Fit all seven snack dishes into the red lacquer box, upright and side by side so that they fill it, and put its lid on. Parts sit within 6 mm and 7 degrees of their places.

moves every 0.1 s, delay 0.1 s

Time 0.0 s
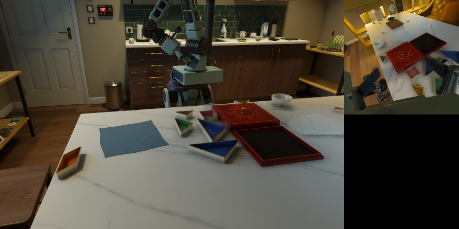C523 R529553525580557482481496402138e516459591

hold
B500499500
B502495498
B503489496
B505484495
B506480494
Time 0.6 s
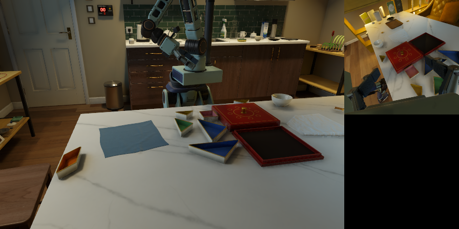C523 R526553524580557481480496402138e514459590

B508476492
B509471491
B510468490
B510466489
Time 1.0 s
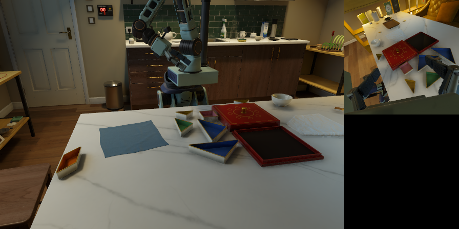C523 R515553518579557480478496403138e505459584

B511464488
B511463488
B511463488
B511464488
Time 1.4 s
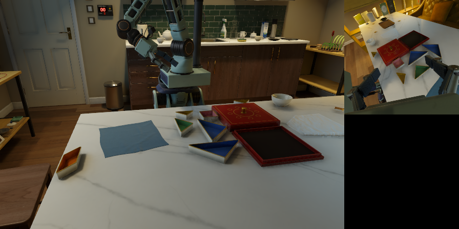C523 R498553510579557477475496403138e490459576

B511465489
B510467490
B509470490
B508473491
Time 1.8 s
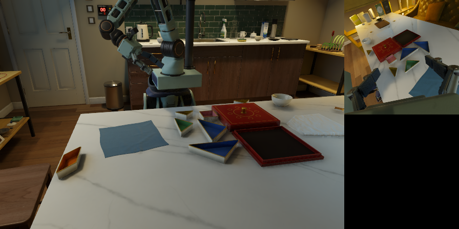C523 R481553502578557474472496404138e475459569

B507476492
B506481494
B504486496
B502491497
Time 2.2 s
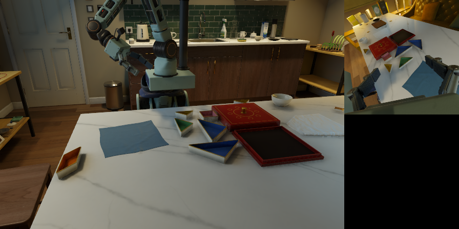C523 R469553497577557472469496405138e465459564

hold
hold
hold
R510500502500498501460
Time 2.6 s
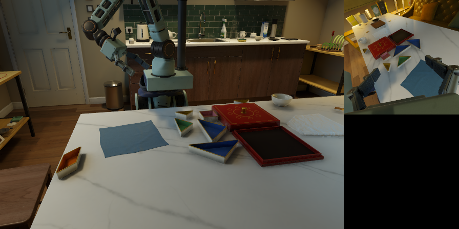C523 R466553496577557472469496405138e462459563

R521500505501495501460
R537500509502492502460
R548500511502489503460
R555500513501487504460
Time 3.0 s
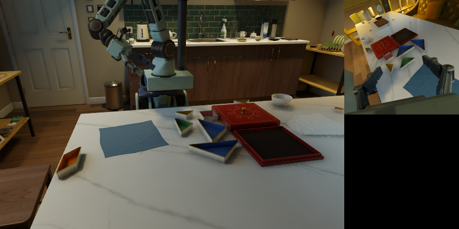C523 R475553498578559478475497403120e466457564

R555500513501487503460
R554500513502488503460
R554500513502488504460
R554500513501488504460
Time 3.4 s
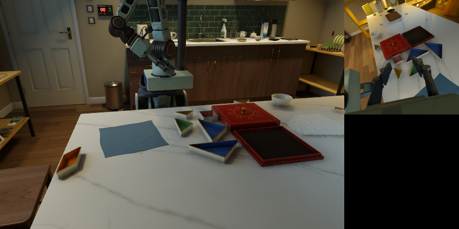C523 R499553503577563494494498400063e476455569

R555500513501487503469
R555500513501487503500
R554500512500488503500
R554500512500488503500
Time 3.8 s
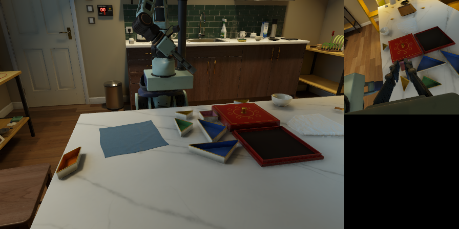C523 R523553509573568510513500401017e482453571

R556500513500488503500
R554500512500488503500
R554499512499488503500
R555500512499488503500
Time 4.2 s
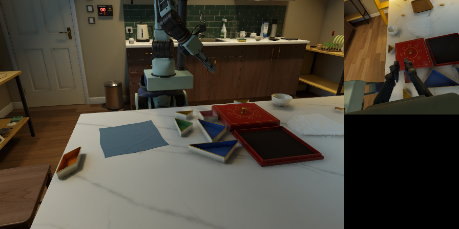C523 R547554514566572523531502405017e486454568

R553502513500488503500
R552508516500488503500e510509472
R548517518499489503500e512511470
R541526521498489503500
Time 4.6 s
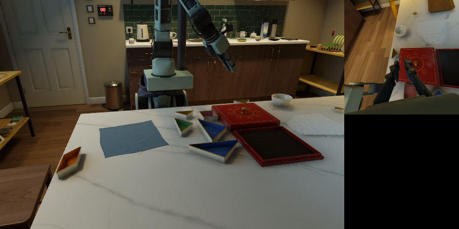C523 R570555519556575534549504413017e491457558

R534534523498488503500
R530541525498488503500
R526544525498489503500
R523544526498489503500
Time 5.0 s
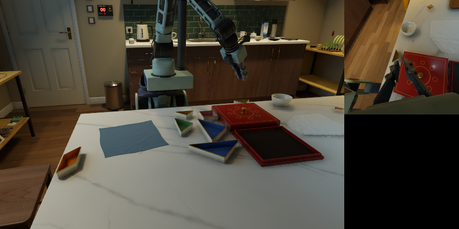C523 R586569529545579542564505423017e500463545

R521545525498488503500
R518545525498488503500
R517543524497489502500
R513536520497491502500
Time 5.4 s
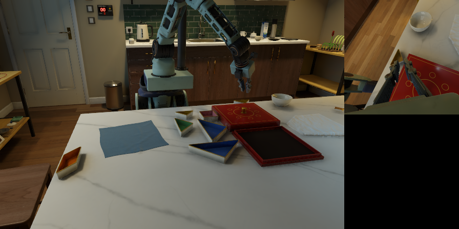C523 R596588540532582548576507436017e513474534

R509526514498494501500
R504513507499497501500
hold
hold
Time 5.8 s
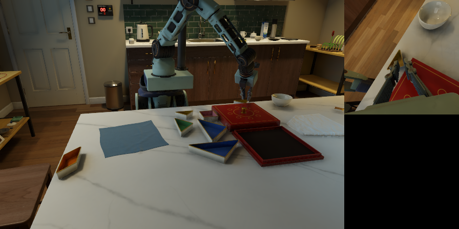C523 R600600547525584549582508444017e523481532

hold
hold
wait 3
R502505502
R505511505500500499500
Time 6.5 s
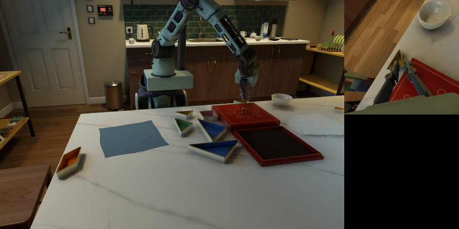C523 R600600547525584548582507444017e523480532

R506515508
R505514509
R503512507
R502508504
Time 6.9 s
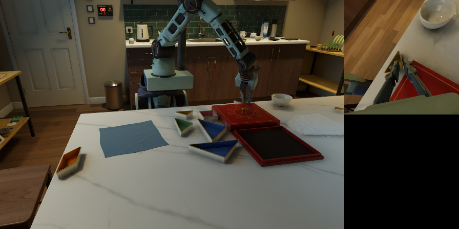C523 R603605550526584548582507444017e526484530

R501504502
hold
hold
R500500500500501500483
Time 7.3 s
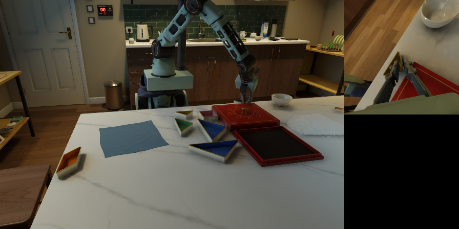C523 R603608551526584548582507444017e527485530

hold
R500500500500500500500
hold
hold
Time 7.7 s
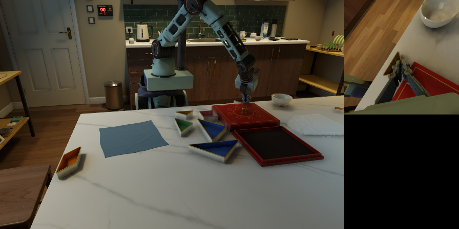C523 R603608551526584548582507443002e527485530

hold
hold
hold
R500490500
R500480499
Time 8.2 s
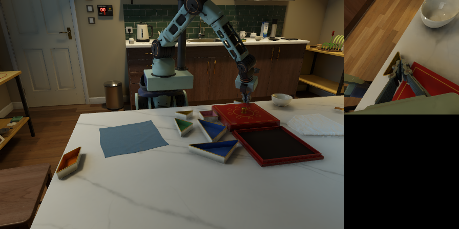C523 R603608551526584548582507443001e527485530

R500472498500501500500
R500471495501503500500
R500475490502509500500
R500482485502515499500e480488502
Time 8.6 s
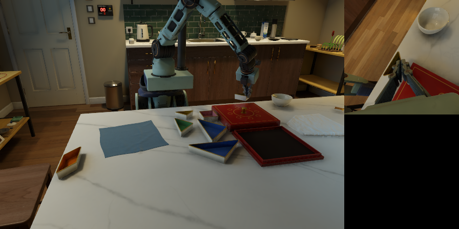C523 R603596549528583547580507440001e523479534

R500488480502518498500
R500493477502520498500
R500497476502520498500
R500499476501519498500
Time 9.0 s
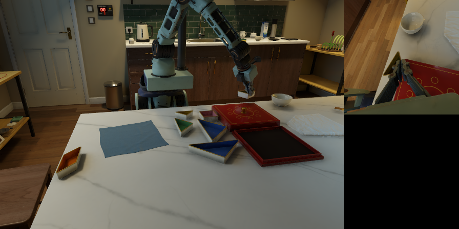C523 R603592541543581540561507421001e515474535

R500499475501519498500
R500500475501520498500
R499500476501519498500
R499500476500519498500
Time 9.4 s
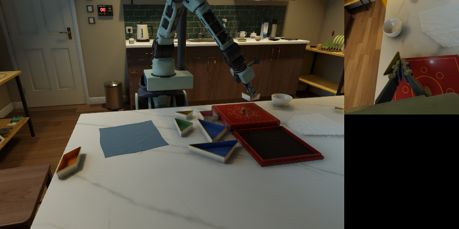C523 R603591530555579527536507407001e509473534

R499500476500520498500
R500500476500519498500
R499500475500519498500
R499500475500520499500
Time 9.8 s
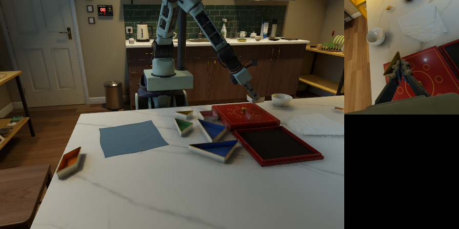C523 R602591519563577510508506400001e504472532

R499499476500520499500
R499500476500519499500
R499500475500519499500
R499500475500520499500
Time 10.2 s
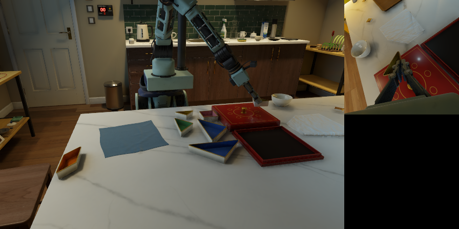C523 R602591509564576491479507403001e498475528

R499499475499520499500
R499499475499519499500e494513487
R499500475500520499500
R499500477500519500500
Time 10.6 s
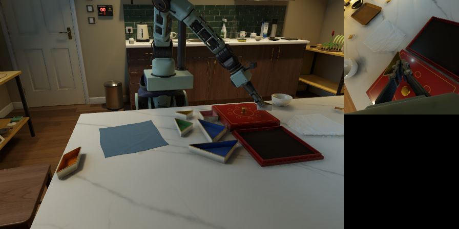C523 R601591498560575472451507413001e493481521

R499500476500519500500
R499501475500520500500
R498501476500520501500
R498500476500519501500
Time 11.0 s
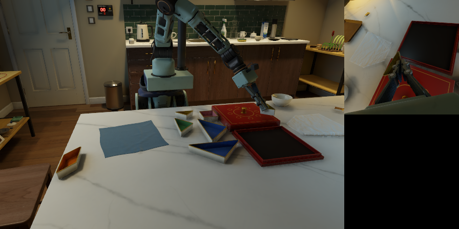C523 R600591487549575456428507431001e497484519

R499499476500519501500
R498500476501520501500
R498501476501520501500
R499500476501519500500
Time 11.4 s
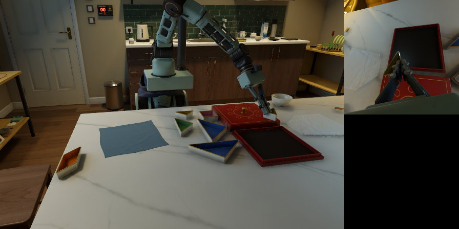C523 R599591477533577445411507455001e504486519

R499500476501519500500
R498500477501519501500
R498500477501519501500
R498500476502520500500
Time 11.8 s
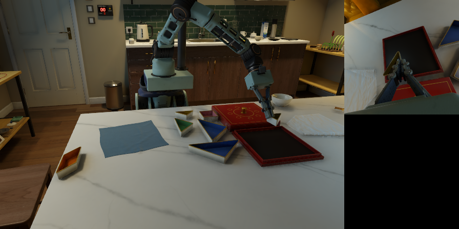C523 R598591467516578440402506482001e512491517

R498500476502520500500
R498500476502520500500
R499501476502519500500
R499502477501519499500
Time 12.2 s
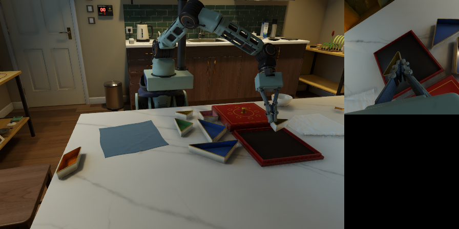C523 R598592456497581441401506513001e521498516

R498503477501519499500
R498505477502519499500
R499508479502518499500
R499512483501517499500
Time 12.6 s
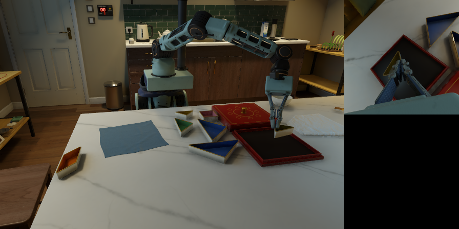C523 R597593446482583447409506541001e530509515

R499511489500514499500
R500508495500509499500
R500504498
hold
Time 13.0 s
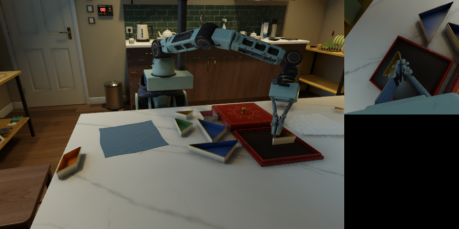C523 R596598443474584452418507557001e539520516

hold
hold
R500501501500501501500
R500504503
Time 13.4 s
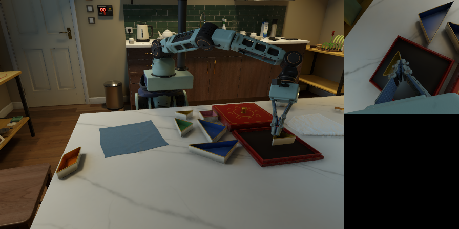C523 R596598443474584452418507557001e539521516

R501508503
R500510501
R500511500
R500511500
